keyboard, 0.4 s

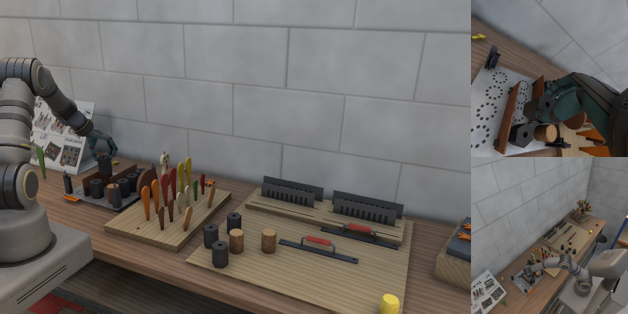R -460 510 1252, -1 100 -1, 83 1 55, 33, tips 13 15 105, 18 61 105, 3 62 105. Base. Camera 657, 0 38 93, 100 -1 0

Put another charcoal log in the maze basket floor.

> d1 f34 x15
